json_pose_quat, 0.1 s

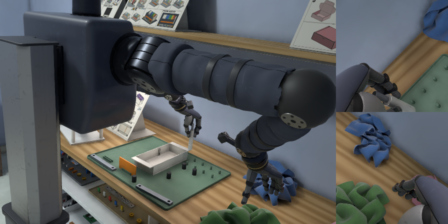R 359 -403 152, 0 0 -100, 98 -19 0, 96, tips 15 -12 123, 21 106 124, 4 106 125, -13 107 122, -28 104 102. L 588 7 151, 2 0 -100, -96 29 -2, 9, tips 15 -36 124, 24 -60 125, 6 -60 125, -10 -42 56, -22 -41 51. Base. Camera -450 -694 653, 74 60 -31, 65 -76 8
{"right": {"position": [0.359, -0.403, 0.152], "rotation": [0.000, -0.773, -0.635, -0.001], "gripper": 0.096, "thumb": [0.015, -0.012, 0.123], "index": [0.021, 0.106, 0.124], "middle": [0.004, 0.106, 0.125], "ring": [-0.013, 0.107, 0.122], "little": [-0.028, 0.104, 0.102]}, "left": {"position": [0.588, 0.007, 0.151], "rotation": [0.008, -0.594, 0.805, -0.009], "gripper": 0.009, "thumb": [0.015, -0.036, 0.124], "index": [0.024, -0.060, 0.125], "middle": [0.006, -0.060, 0.125], "ring": [-0.010, -0.042, 0.056], "little": [-0.022, -0.041, 0.051]}, "base": [0.000, 0.000, 0.000]}

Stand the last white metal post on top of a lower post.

{"left": {"position": [0.574, 0.060, 0.159], "rotation": [0.009, -0.632, 0.775, -0.008], "gripper": 0.000, "thumb": [0.015, -0.050, 0.119], "index": [0.022, -0.052, 0.122], "middle": [0.006, -0.052, 0.122], "ring": [-0.011, -0.043, 0.056], "little": [-0.021, -0.041, 0.051]}}
